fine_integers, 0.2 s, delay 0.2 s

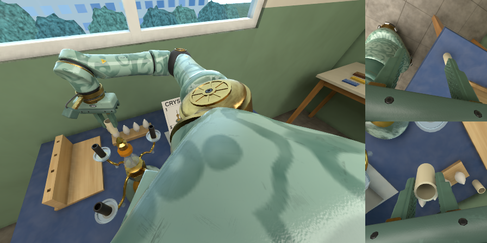R 409 -337 270, 0 -1 -100, 96 26 0, 27. L 503 216 233, 0 -1 -100, 81 -59 1, 58. Base. Head -76 47. Camera 71 -78 635, 16 -67 -73, -97 -24 0
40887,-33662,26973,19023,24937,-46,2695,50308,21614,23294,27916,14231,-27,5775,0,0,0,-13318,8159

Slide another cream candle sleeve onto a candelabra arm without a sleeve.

40507,-27039,31232,17186,26230,-82,0,51806,14459,16262,28525,12941,-42,5775,-7,-4,0,-13304,8166
